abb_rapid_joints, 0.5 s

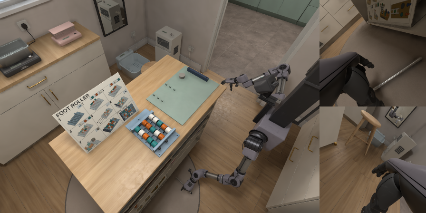R joints -30 114 127 40 -34 81, 487 -386 454, 0 0 -100, 100 0 0, 96, tips 15 -12 123, 26 105 124, 5 106 125, -16 106 122, -40 102 103. L joints -18 29 71 -12 -54 99, 252 603 48, -1 0 -100, -12 -99 0, 68, tips 15 11 123, 26 -102 126, 5 -43 75, -11 -40 65, -27 -37 59. Torso joints 34. Base. Camera 228 1024 1837, 38 -44 -81, -76 -65 0
T_ROB_R: MoveAbsJ [-30.3,113.9,126.6,39.8,-33.5,80.9], vmax, fine, tool0;
T_ROB_R: g_MoveTo 96.0;
T_ROB_R: Set_thumb [15.0,-12.1,123.1];
T_ROB_R: Set_index [25.9,105.4,124.4];
T_ROB_R: Set_middle [5.0,106.3,125.3];
T_ROB_R: Set_ring [-16.1,106.2,121.7];
T_ROB_R: Set_little [-39.7,102.0,103.2];
T_ROB_L: MoveAbsJ [-17.6,29.0,70.6,-11.6,-53.5,99.2], vmax, fine, tool0;
T_ROB_L: g_MoveTo 68.4;
T_ROB_L: Set_thumb [15.4,11.0,123.2];
T_ROB_L: Set_index [25.5,-101.5,125.7];
T_ROB_L: Set_middle [5.0,-43.2,75.0];
T_ROB_L: Set_ring [-11.4,-40.5,65.4];
T_ROB_L: Set_little [-27.0,-37.3,59.3];
Set_torso [34.4];
Set_base [0.0,0.0,0.0];

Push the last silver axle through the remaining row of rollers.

T_ROB_R: Set_thumb [15.0,-12.0,123.1];
T_ROB_L: MoveAbsJ [-16.5,28.5,68.8,-12.1,-52.7,99.0], vmax, fine, tool0;
T_ROB_L: g_MoveTo 56.6;
T_ROB_L: Set_thumb [15.1,1.6,124.2];
T_ROB_L: Set_index [24.5,-93.0,125.7];
T_ROB_L: Set_middle [5.0,-43.3,74.7];
T_ROB_L: Set_ring [-11.6,-40.5,65.6];
T_ROB_L: Set_little [-27.5,-37.2,59.5];
Set_base [0.0,-0.2,0.0];
